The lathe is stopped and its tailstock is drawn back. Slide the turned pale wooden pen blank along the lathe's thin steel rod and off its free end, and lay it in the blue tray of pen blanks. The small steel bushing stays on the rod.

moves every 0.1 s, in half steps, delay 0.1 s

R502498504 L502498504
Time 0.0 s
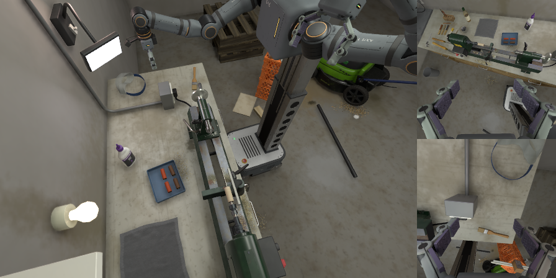C560 R426685473500600500469500595106e500655497 L565591358464584460448517583106e645596362

R502492504 L502492504e500492500
R502478504e499478498 L502478504e499478498
R504460503e499460498 L502460504e500460500
R504446503e499448498 L504446503e504444507
R504442503e497442499 L504440504e506436512
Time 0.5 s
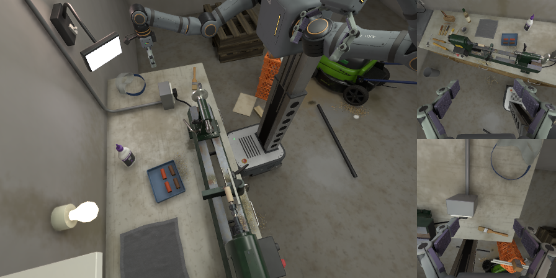C560 R426681473500600500469500595106e500652497 L564588358464584460448517583106e645593363

R502446504e500444500 L503446505e499446498
R501460502e500456500 L503460505e492464488
Le491484487
hold
hold
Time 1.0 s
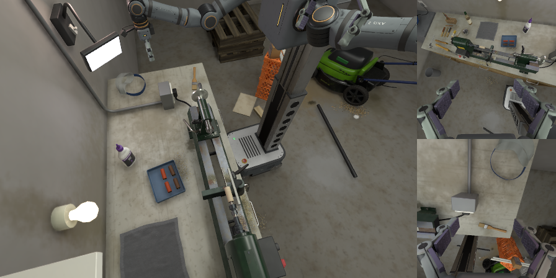C560 R426673473500600500469500595106e500642497 L565579359464584460448517584106e645583362

hold
hold
hold
hold
L499496498
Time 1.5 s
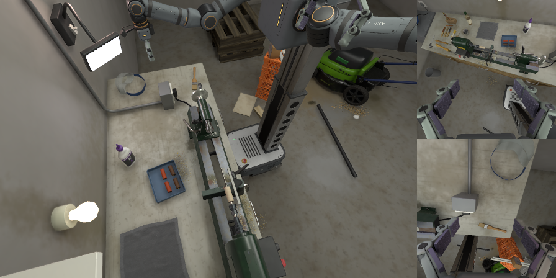C560 R426672473500600500469500595106e500642497 L565579358464584460448517583106e645583363

L491496491499498503500
R502498504 L481492476496496506500
L468490460495494512500
L455488442494490514500
L442488426494486519500
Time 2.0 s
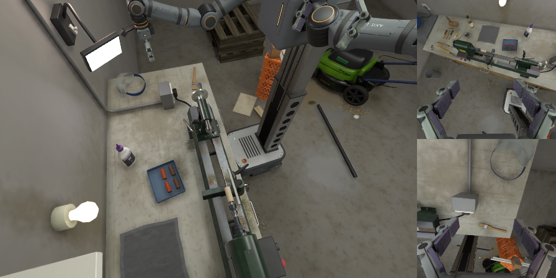C560 R426672473500600500469500595106e500642497 L561578354462582458445516582106e642584360

L428492411493482522500
L418496400495476525500
L408508390496472527500
L403522383498466528500e393572440
L399540381499462530500e379592443
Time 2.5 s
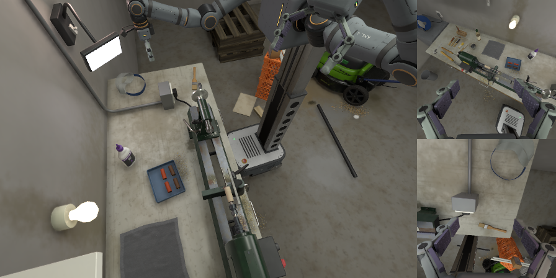C560 R426672473500600500469500595106e500642497 L545578333456575450431508572106e628590349

L398562379502458526500e376602455
L402584382503454523500e380610471
L409606391505450520500e384618487
L421626406505448515500e387624503
L432644423505446511500
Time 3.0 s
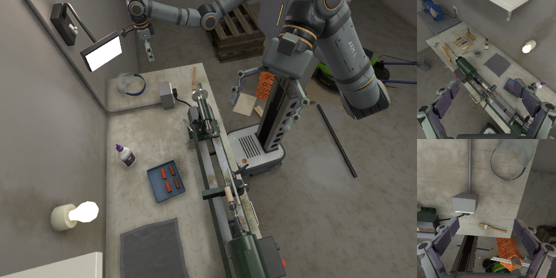C560 R426673472500600500469500595106e500642497 L524594308461570440412492548106e604611340

L445656440504448504500
L459660458502450499500
L470658477500454496500
L482650491501458493500
L491636505500462491500
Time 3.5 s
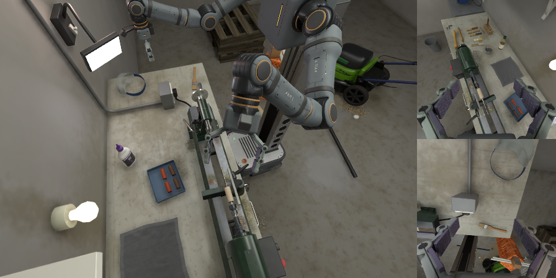C560 R426672473500600500469500595106e500643497 L513622297481571433402489517106e585635345

L497618513499468489500
L500596518497474490500
L502572517498482492500
L503548514497488495500
L505526509
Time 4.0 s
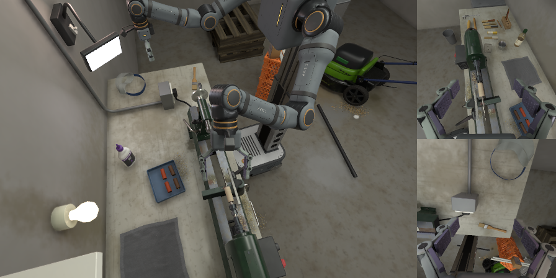C560 R426672473500600500469500595106e500643497 L511647298501572430400496495106e577650356

hold
L504500504500498500500
hold
L502496504
hold
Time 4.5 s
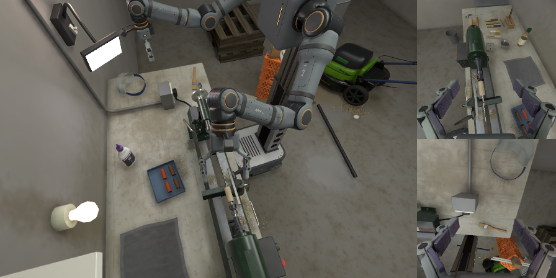C560 R426672473500600500469500595106e500642497 L512650299504571430400497492106e576653358

L502500504500500500460
L505510509499498498460
L505524515500494496460
L507546523499488494460
L508566529497484490460
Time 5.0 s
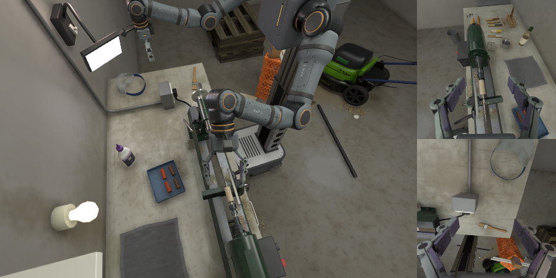C560 R426672473500600500469500595106e500642497 L512653300506571430401499490081e576654359

L509574536496482488461
L509572536496484488500
L509556531497488490500
L508540525498492492500
L508522516497494495500
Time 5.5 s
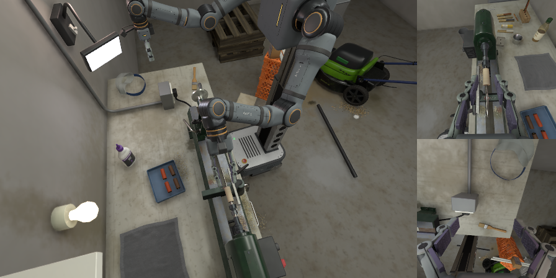C560 R426672473500600500469500595106e500642497 L513667306519569430402506479035e573662368

hold
hold
L502500504
hold
hold
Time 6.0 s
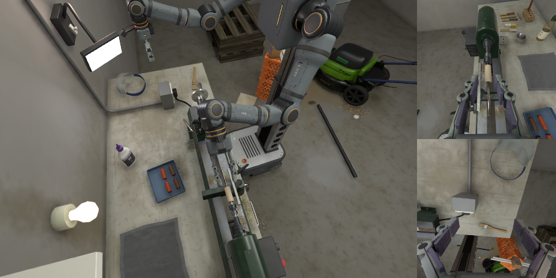C560 R426672473500600500469500595106e500642497 L514669307522568430403507477035e572663371

hold
hold
hold
L504494503
L504494504
L504494504
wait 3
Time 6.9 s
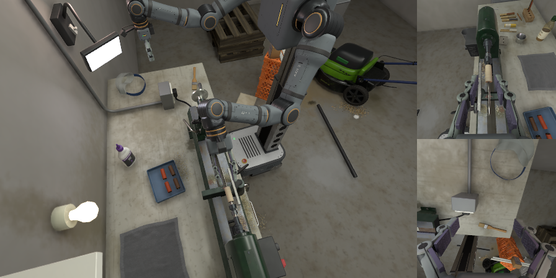C560 R426672473500600500469500595106e500642497 L514669307522568430403507477035e573664371

L502506495501500497500
L502516486502500495500
L501526475504500489500
L502532468504500482500
L505532466504500482500
L507528470503500487500
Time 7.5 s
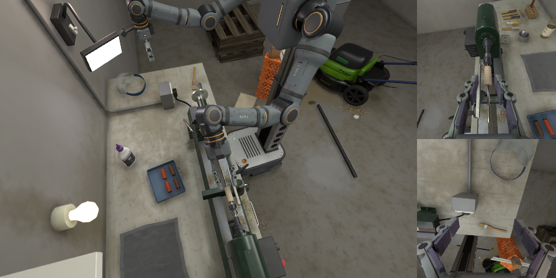C560 R426672473500600500469500595106e500642497 L514673304526568431404513477035e571663371

L509522478
L510516484
hold
hold
hold
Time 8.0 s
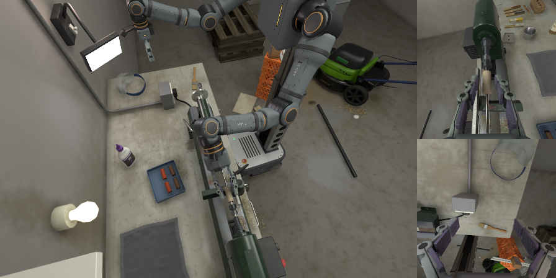C560 R426672473500600500469500595106e500643497 L515678298530567432405519477035e570661370

L501498502500500500465
hold
hold
hold
hold
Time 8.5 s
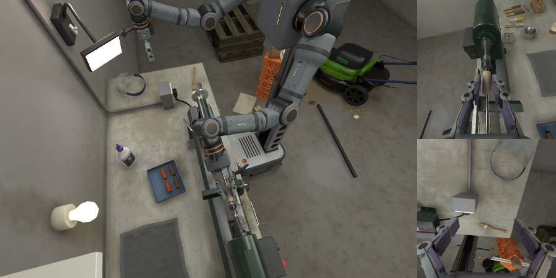C560 R426672473500600500469500595106e500642497 L515678298530567432405519477020e570661370

hold
hold
hold
L500496518
L496496536
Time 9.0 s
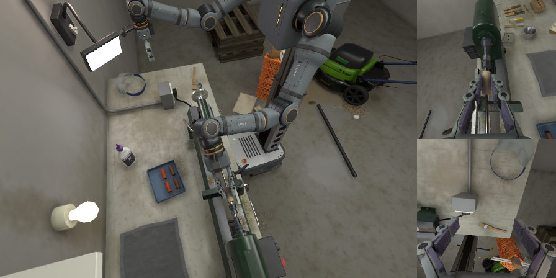C560 R426672473500600500469500595106e500642497 L515679298530567432405519477019e570661370

R502494504 L489496557
R502492504499500503500 L487496572
R499490503 L484496580
R499490503497500504500 L484496584
R499488503497500504500 L483496585
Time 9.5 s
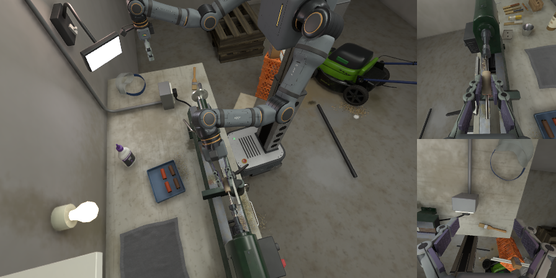C560 R426672472499600500469500595106e500642497 L513678307529567432404519477019e568665376

R499488503498500505500 L484496584
R501488502498500505500 L485498581497500508500
R499486503 L488498578496500518500
R501484502498500505500 L486498570495500521500
R500484500 L482498558497502517500
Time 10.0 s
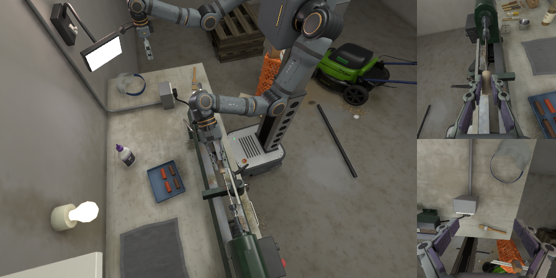C560 R425670472496600499469500595106e500643497 L509678325527567431404515477019e566670389

R500486500498500505500 L468498539500508513500
R497486499 L452500520504516512500
R497486499498500505500 L437500500505526513500
R497484499 L432500490507536514500
R500484500498500505500 L428498483507542519500
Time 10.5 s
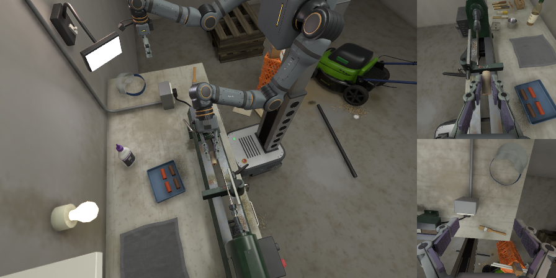C560 R425667472493600498469500595106e500642497 L501678333514570430401504484019e564672396

R502484499 L427498481508546521500
R503486501498500505500 L427498479508548521500
R500486500 L426500477508548521500
R498486501498500505500 L424502478508548521500
R498486501 L423502476510548520500
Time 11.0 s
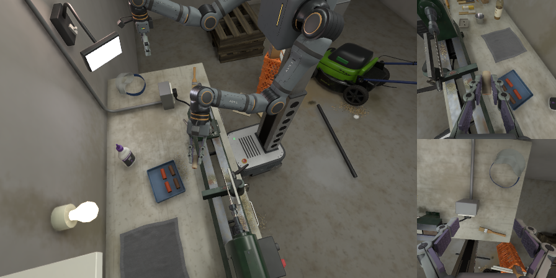C560 R424664472490599497469500595106e500643497 L485679329484574434402492515019e565670389

R498484501498500505500 L423502476510548520500
R501484502 L423502476508548521500
R501484502498500505500 L426504477508546521500
R501486502 L426506477508546521500
R501488502498500505500 L423506476509548522500
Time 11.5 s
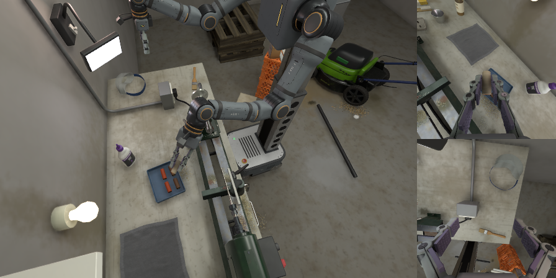C560 R423661472487599496469500595106e500643497 L468680324454573450414478546019e567666379

R501488502 L423508476508548521500
R501490502 L427508476508544521500
R501490502499500503500 L431510479507536519500
R501492502 L441510481505526513500
L453510486502516508500
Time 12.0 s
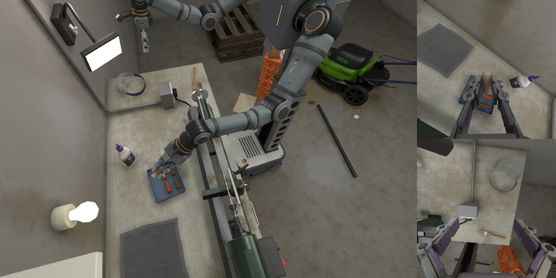C560 R423659471484599495469500595106e500643497 L452683319432568473436464568019e562659372

L472504494
L488500499
hold
hold
hold
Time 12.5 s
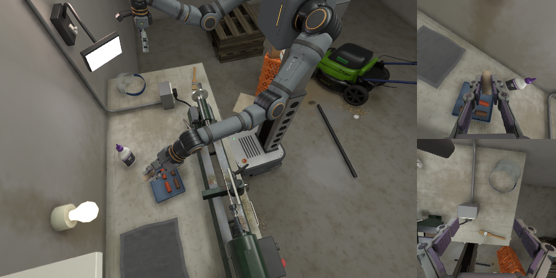C560 R423659471484598495469500595106e500643497 L445685317428566478442461572019e556654371

hold
hold
hold
R503496505
hold
hold
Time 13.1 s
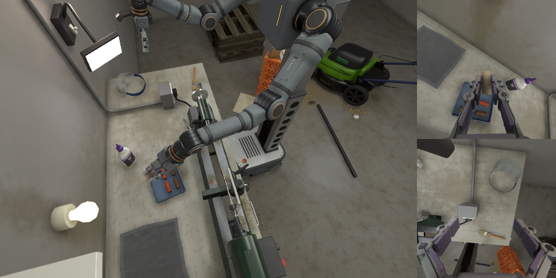C560 R423659472484599495469500595106e500643497 L445685317428566478442461572019e556654371

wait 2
R504502503 L504500503
R504510503e497506499 L504508503e494506501
R504524503e497520499 L504522503e494520501
R504538503e497536499 L504538503e493534499
R501552502e498546501 L501552502e492544502
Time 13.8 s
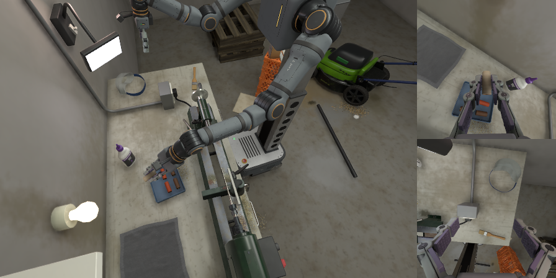C560 R423660472484599495469500595106e500644497 L445686317428566478442461572019e556655371

R501564502e500554500 L501562502e492550502
R501562502e500554500 L502560504e492552502
R504556503e498552501 L502554504e494550501
R504550503e497550499 L504550503e494548501
R504550504e497550499 L504550503e494548501
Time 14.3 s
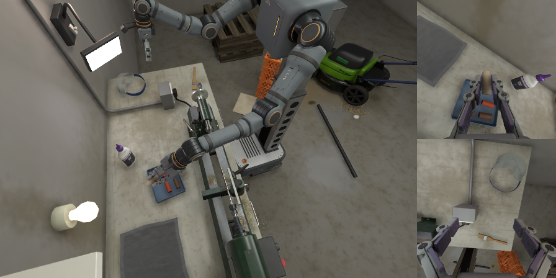C560 R423673472484598495469500595106e500656497 L445699317428566478442461572019e556666372

R504552503e497550499 L504550503e494548501
R502554504e497550499 L504552503e494548501
R501552502e497548499 L502550504e494548501
R502552504e497548499 L502550504e494548501
R504548503e497548499 L502548504e493548499
